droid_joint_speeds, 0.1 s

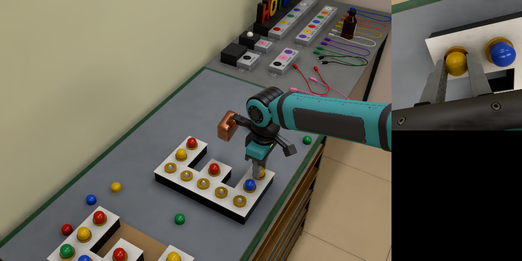R joints 12 4 108 0 67 -16, 663 -128 75, 1 0 -100, -7 100 0, 27. Camera 309 613 927, 46 -59 -66, -80 -60 -2

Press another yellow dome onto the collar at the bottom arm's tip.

[-0.01, -0.04, -0.09, 0.00, 0.14, 0.01, 0.88]
